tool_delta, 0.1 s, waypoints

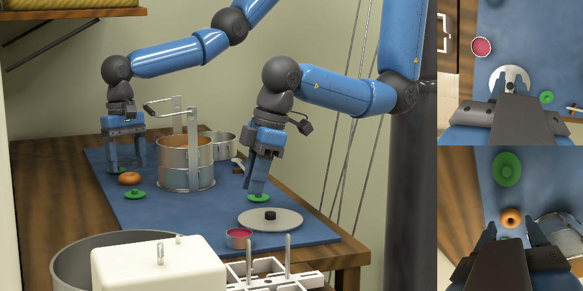R -223 466 1586, 8 99 -12, 84 0 55, 64. L 61 427 1294, -25 97 -8, -30 0 95, 22. Base. Camera 523, 0 26 97, 100 1 0

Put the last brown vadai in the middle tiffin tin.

R499502502500500500500 L501501501500500500500 B500500500
